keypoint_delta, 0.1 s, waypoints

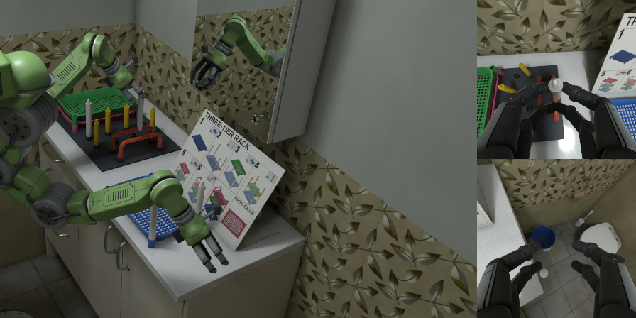R 81 1002 1049, 61 79 -7, 23 -26 -94, 49, tips 19 -32 146, 18 33 147, -18 32 147, -18 -33 147. L -234 882 1679, 50 80 32, 54 0 -84, 12, tips 19 13 145, 18 -15 145, -18 -4 146, -18 4 145. Base. Camera 1142, 8 54 84, 99 -14 0

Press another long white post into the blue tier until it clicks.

R500500500498501505500499496t500501500i500499500m500499500r500501500 L528524423502500491520500474t500461471i500553452m500551444r500450445 B500500500
